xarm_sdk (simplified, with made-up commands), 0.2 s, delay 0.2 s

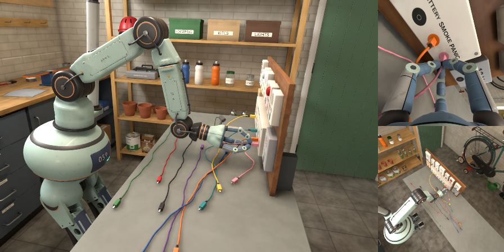R 660 8 87, 99 -1 -16, 7 -86 50, 4, tips 0 -9 145, 11 6 145, -7 4 144. Base. Camera 621 -855 477, -19 91 -36, 98 22 3
arm.set_servo_cartesian([659.6, 7.5, 87.4, 107.4, -58.5, 74.3])
arm.set_gripper_position(25)
arm.move_thumb(0.0, -9.4, 144.6)
arm.move_index(10.7, 6.3, 144.7)
arm.move_middle(-7.3, 4.2, 143.6)
base.move(0.0, 0.0, 0.0)

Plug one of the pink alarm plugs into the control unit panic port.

arm.set_servo_cartesian([646.3, 8.0, 97.8, 108.4, -58.3, 73.5])
arm.set_gripper_position(178)
arm.move_thumb(0.0, -25.6, 147.2)
arm.move_index(18.3, 10.7, 147.1)
arm.move_middle(-18.1, 10.4, 146.8)
base.move(0.1, 0.0, 0.0)
